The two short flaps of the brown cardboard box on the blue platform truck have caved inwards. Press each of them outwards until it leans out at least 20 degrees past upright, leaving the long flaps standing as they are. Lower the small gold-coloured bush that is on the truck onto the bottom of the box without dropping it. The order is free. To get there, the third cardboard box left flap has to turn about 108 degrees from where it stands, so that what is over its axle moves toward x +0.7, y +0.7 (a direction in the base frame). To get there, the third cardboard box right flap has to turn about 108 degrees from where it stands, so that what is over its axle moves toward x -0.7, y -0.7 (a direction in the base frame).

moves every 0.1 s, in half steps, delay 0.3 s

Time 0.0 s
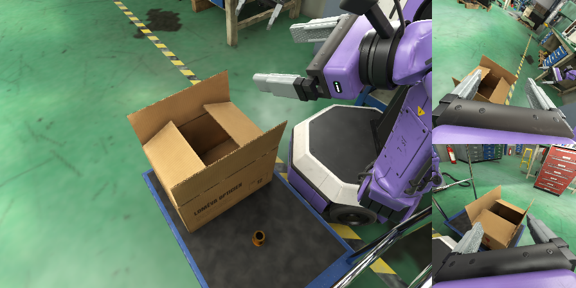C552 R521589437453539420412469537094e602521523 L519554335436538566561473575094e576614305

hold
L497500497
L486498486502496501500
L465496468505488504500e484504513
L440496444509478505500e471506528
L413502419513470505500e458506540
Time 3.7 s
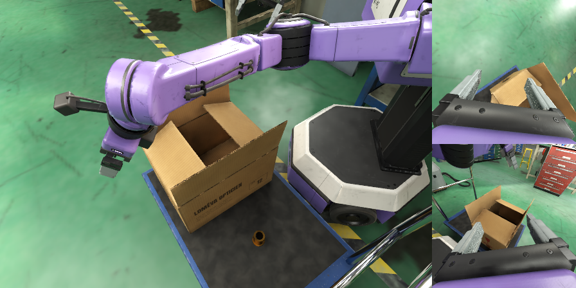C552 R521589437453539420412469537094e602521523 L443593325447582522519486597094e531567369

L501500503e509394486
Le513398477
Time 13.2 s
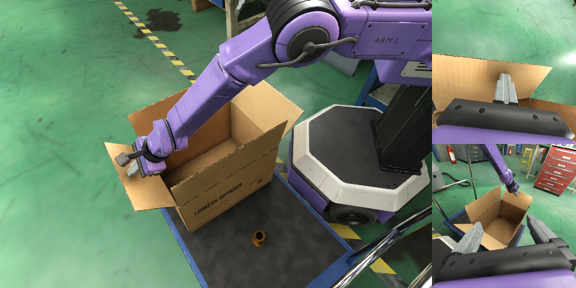C552 R521589437453539420412469537094e602521523 L428643342432574503467466588000e527545339

L583394466493504489500
L600404460493504489513
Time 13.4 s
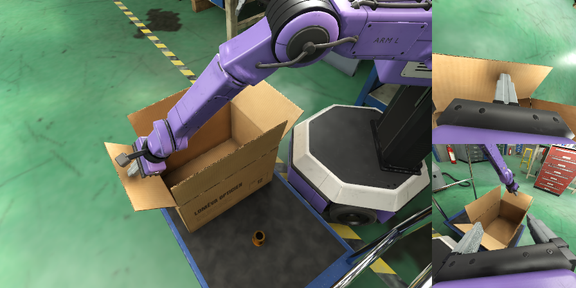C552 R521589437454539420412469537094e602521523 L429643341433574503467466588000e527545339

L612420456494504487500
L622436453494504487528
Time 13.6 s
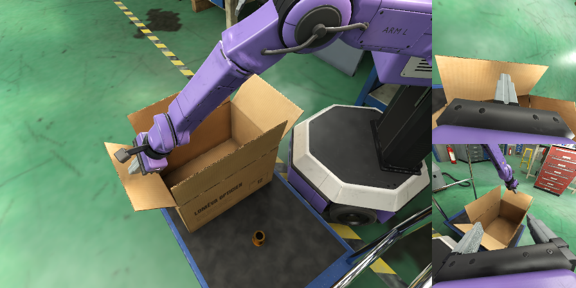C552 R521589437454539420412470536094e602521523 L433635339434575502466468589000e529536338

L627450449494504487500
L633468446494504487524
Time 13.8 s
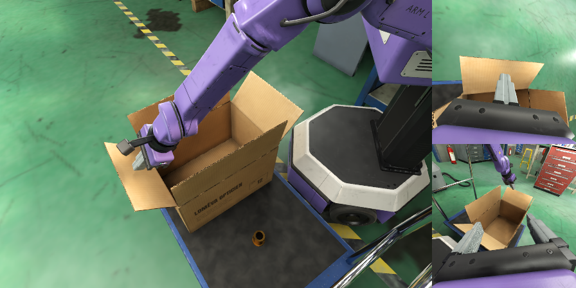C552 R521589437454539420412469536094e602521523 L440626336436577501467471590008e534525335

L637486446494504487500e561434508
L638504448494504487514
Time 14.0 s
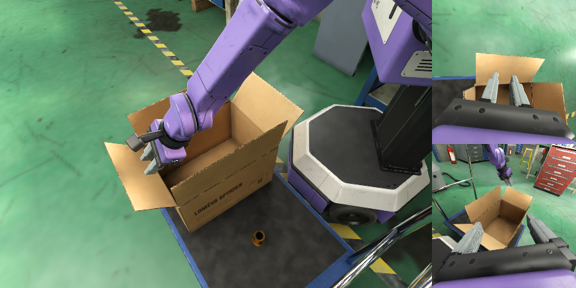C552 R521589437454539420412469536094e602521523 L453619331439580500467474591036e543511333

L640520449494502487500
L637540452494502487500
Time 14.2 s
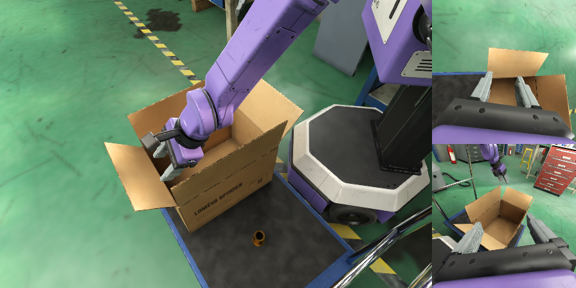C552 R521589437454539420412469536094e602521523 L461617327441581500467476591061e546508333

L631556456494502487500e486510550
L623576462494504487500
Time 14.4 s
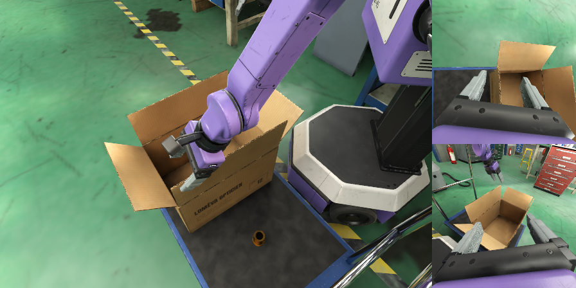C552 R521589437454539420412469536094e602521523 L473616323444583499467479592075e551503335

L612590469494504487500
L601604473494504487500
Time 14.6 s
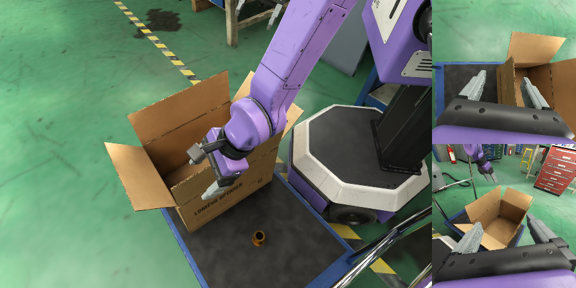C552 R521589437454539420412469536094e602521523 L484619318447585498467482593075e552501341

L590612482494504487500
L579622487494504487500e425612517
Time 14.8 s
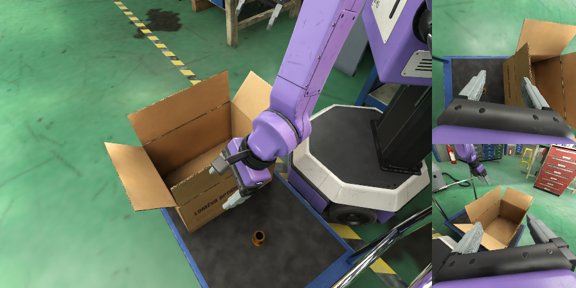C552 R521589437454539420412469536094e602521523 L495624315450586497467484593075e550503344

L569628493493502489500e431624513
L560632499495502490500
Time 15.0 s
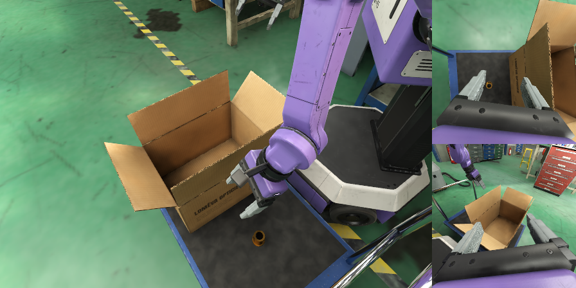C552 R521589437453539420412469537094e602521523 L503633313453588496468487594075e544509348

L552634504495502490500
L544638508496504488500
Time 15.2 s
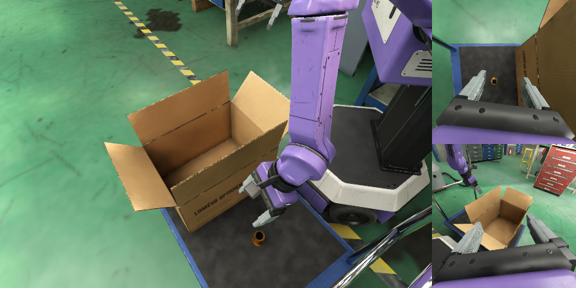C552 R521589437453539420412469537094e602521523 L510643311456590495469490595075e537518349

L536640511494504487500
Re498500499 L529640513494504487500e488634515
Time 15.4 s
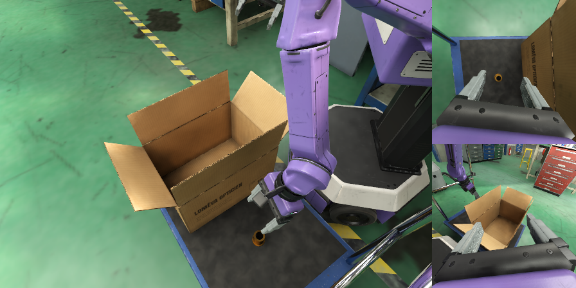C552 R521589437453539420412469537094e602521523 L515655311459591494469492595075e532529350

L524640515493504489500e498628510
L518614515495502492500e505604504
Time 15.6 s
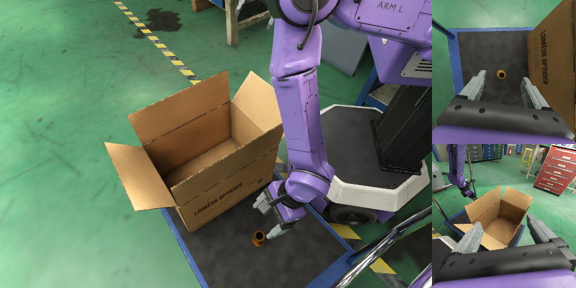C552 R521589437453539420412469537094e602521523 L519667312462592493470494595075e528541351

L511570510498502495500e506564502
L504528506e503526503
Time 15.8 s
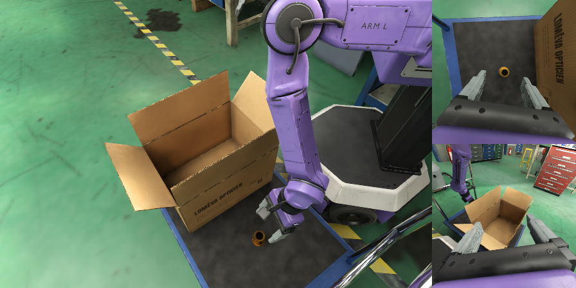C552 R521589437453539420412469537094e602521523 L522679313465593492471497596075e527553353

Le501506503
hold
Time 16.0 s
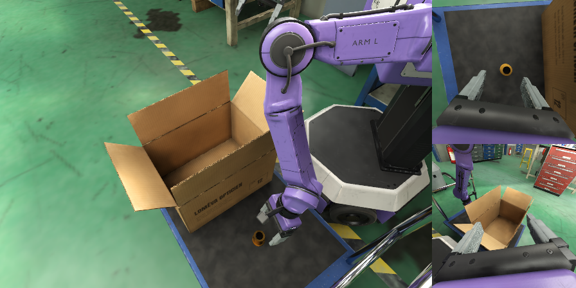C552 R521589437453539420412469537094e602521523 L523690314468594491472500596075e527564353

hold
L485528501
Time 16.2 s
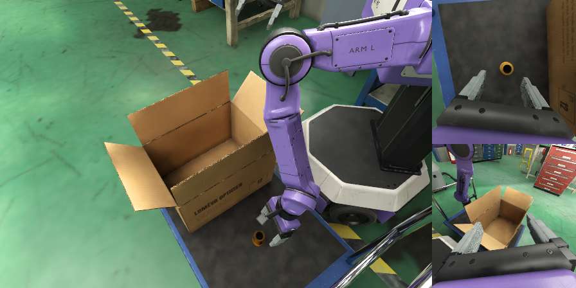C552 R521589437453539420412469537094e602521523 L524694315469595491472500596075e527567353

L470556502
L465574502
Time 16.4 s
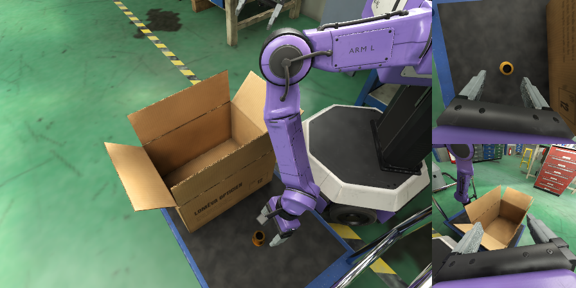C552 R521589437454539420412469536094e602521523 L524694315469595491473500596075e527567354

L472572500
L483560500
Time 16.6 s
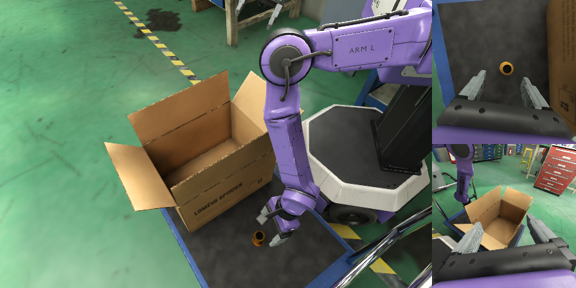C552 R521589437453539420412469537094e602521523 L524695315469595491473500596075e527567353

L487550500
L492540499
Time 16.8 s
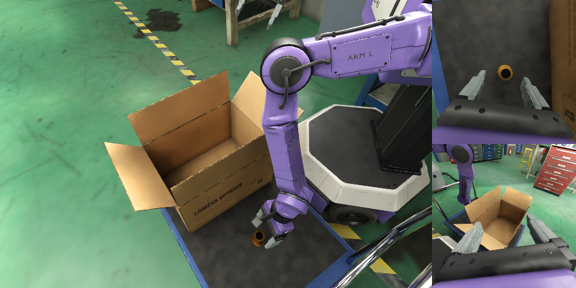C552 R521589437453539420412469537094e602521523 L520701315469595491473500596075e528573352

L494532498
L496520499
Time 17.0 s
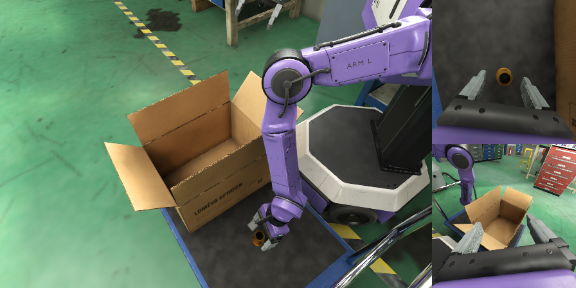C552 R521589437453539420412469537094e602521523 L518707315469595491473500596075e529578351

hold
L500502500
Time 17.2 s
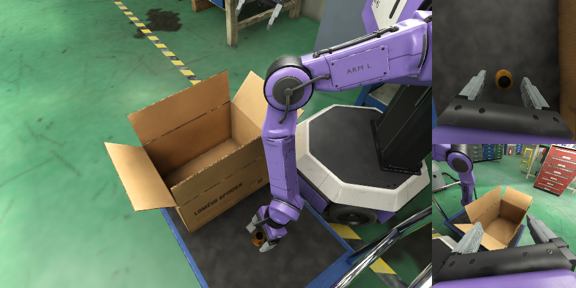C552 R521589437453539420412469537094e602521523 L517711315469595491473500596075e530581350

L500500500500500500460
L500500500500500500460
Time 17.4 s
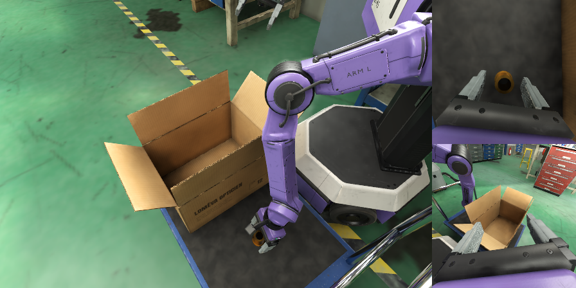C552 R521589437453539420412469537094e602521523 L517713315469595491473500596075e531583350

L500500500500500500460
L502500501500500500460
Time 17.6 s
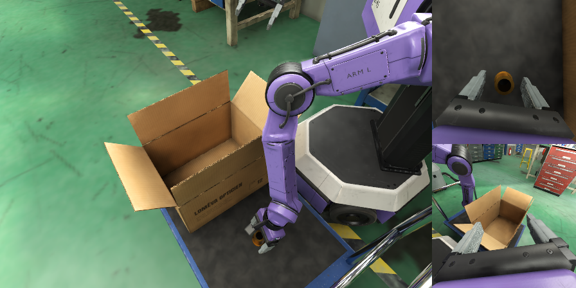C552 R521589437453539420412469536094e602521523 L517713315469595491473500596075e531583350

L503500499500500500490
L503500499500500500490
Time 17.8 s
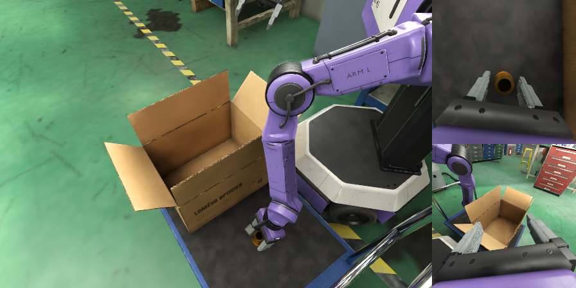C552 R521589437453539420412469537094e602521523 L517713315469595491473500596043e531583350

L500500500500500500490
hold
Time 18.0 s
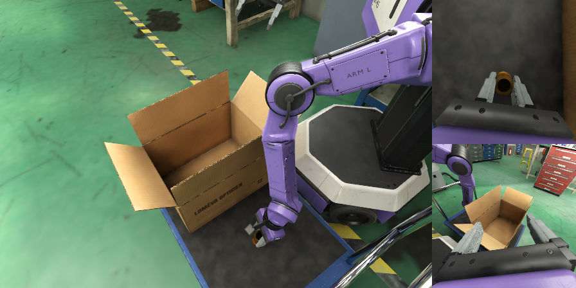C552 R521589437453539420412469537094e602521523 L517713315469595491473500596035e531583350

hold
hold
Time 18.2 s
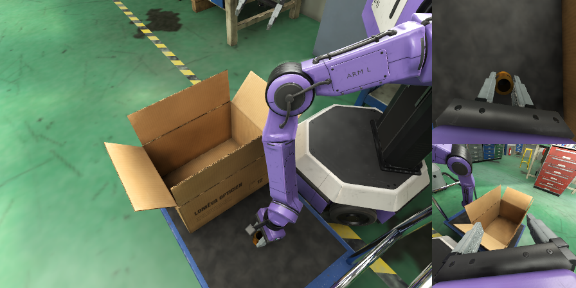C552 R521589437453539420412469537094e602521523 L517713315468594491473500596035e531584350

hold
L502474501e490474503
L504446501e482450502
L503412503
L505390504
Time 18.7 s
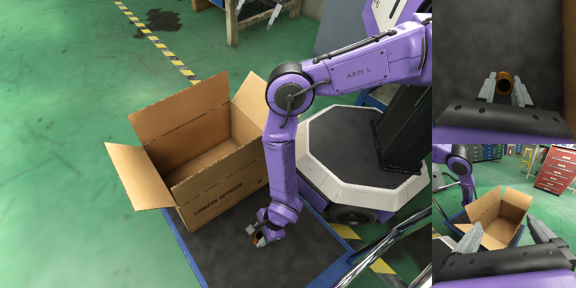C552 R521589437453539420412469537094e602521523 L517713315469595491472500596035e531584350

L502376505
Re500500500 L502368507e488374515
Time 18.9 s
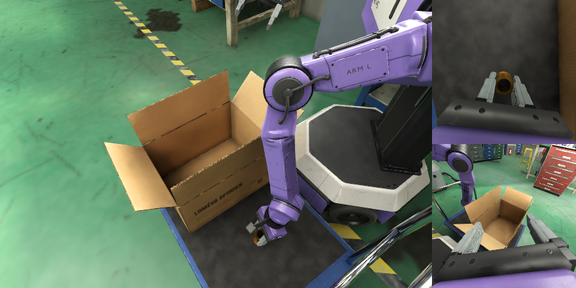C552 R521589437454539420412469536094e602521523 L518708315469595491473500596035e530580350

L498364510e498364512
L497362509500502500500e508362507
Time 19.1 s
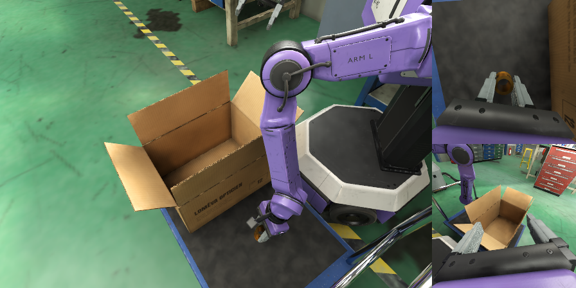C552 R521589437454539420412469536094e602521523 L518699315468594491472500596035e528572352

L493364512e519360505
L491364514e532358499
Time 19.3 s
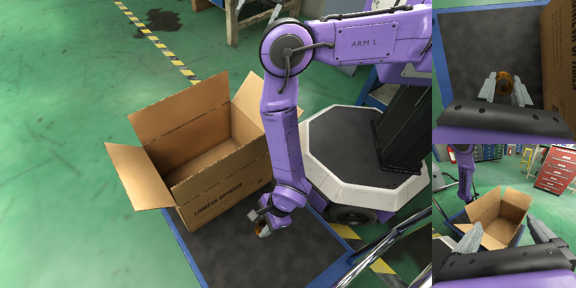C552 R521589437454539420412469536094e602521523 L518687316468594491472500596035e527562354

L489366517
L485366522
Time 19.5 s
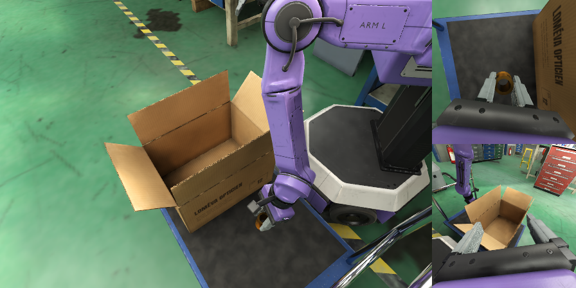C552 R521589437454539420412469536094e602521523 L518676317468594491473500596035e527550354

L484366526500502500500
L480366531
